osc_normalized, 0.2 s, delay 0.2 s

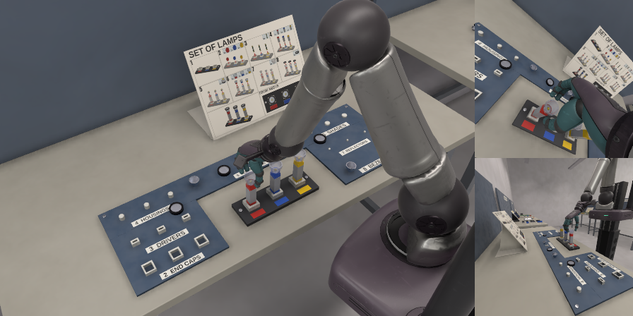R 485 51 129, 1 2 -100, 98 -18 1, 48, tips 15 15 124, 23 78 126, 6 78 125, -10 41 64, -22 39 58. Camera -89 574 962, 55 -46 -70, -67 -75 -3

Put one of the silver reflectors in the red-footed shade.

[0.021, 0.006, 0.163, 0.000, 0.000, 0.000, 0.00, 0.000, 0.000, 0.000, 0.000, 0.000, 0.000, 0.000, 0.000, 0.000, 0.000, 0.001, 0.012, 0.000, 0.000, 0.000]
